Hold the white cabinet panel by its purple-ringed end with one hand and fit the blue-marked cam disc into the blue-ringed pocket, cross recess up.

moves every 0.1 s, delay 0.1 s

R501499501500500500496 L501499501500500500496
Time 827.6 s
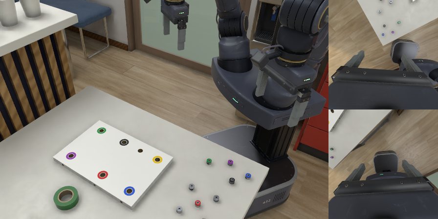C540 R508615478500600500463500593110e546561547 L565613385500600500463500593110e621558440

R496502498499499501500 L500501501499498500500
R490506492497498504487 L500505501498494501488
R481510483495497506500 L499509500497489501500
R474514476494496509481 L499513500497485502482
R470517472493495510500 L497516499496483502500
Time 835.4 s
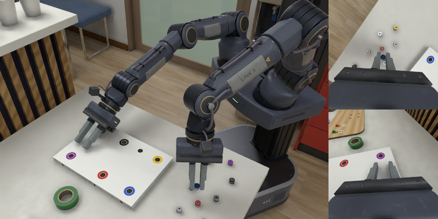C540 R436667408443553437426500567031e518623506 L519661365498593465400500507014e584575421

L457499503500518501500
L458499503499519500500
L459499503499518500500
L458499503500517501500
L455500503500518501500
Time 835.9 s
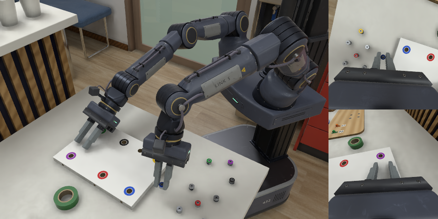C540 R436667408443553437426500567031e518623506 L496661366486593467408500540014e573585418

L454500504500518501500
L463502504499515501500
L474505503499513500500
L487507502500508500500
L496508501
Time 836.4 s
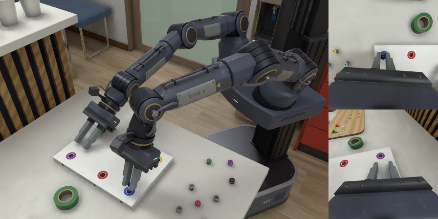C540 R436667408443553437426500567031e518623506 L476663367477593473423500564014e561599418

hold
L501501501
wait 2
L501500502
L501502502
L500503502
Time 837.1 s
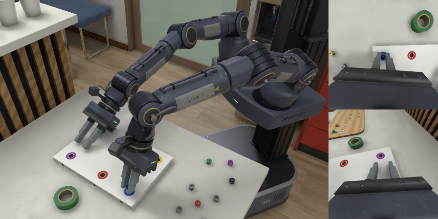C540 R436667408443553437426500567031e518623506 L476665367477593473424500565014e560601417

L500504502
L500504501
L501503501
L501502501
L501502501
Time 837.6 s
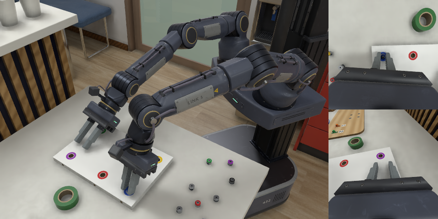C540 R436667408443553437426500567031e518623506 L476668367477593473424500565014e560602417

hold
hold
L501500501500500500510
hold
hold
hold
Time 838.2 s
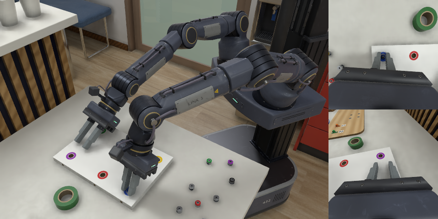C540 R436667408443553437426500567031e518623506 L476668367477593473424500565015e560602417

L501499501499500500505
L500493501
L501485502500500500506
L505477505
L509473507
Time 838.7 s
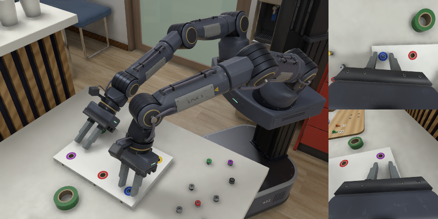C540 R436667408443553437426500567031e518623506 L476666367477593473424500565035e560601417

L507481506
hold
hold
hold
R502496503 L506496505500500500503
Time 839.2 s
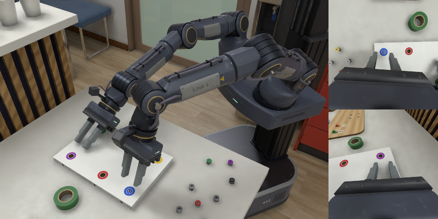C540 R436667408443553437426500567031e518623506 L478659369477593473424500565035e563595418

R503485504501500498503 L513492510500500500508
R506473506 L521487516e523476500
R510467511500500500514 L526484521500500500506
R517463518 L529483522
R521463523500500500510 L527484521500500500503
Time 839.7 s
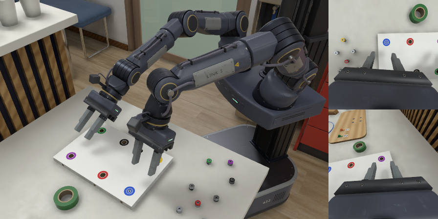C540 R439656411444554438426500567045e518613509 L488653376477593473424500565048e572585419

R519469523 L523487518
R515479518 L517490513
R508491509 L508495507
R502496503
hold
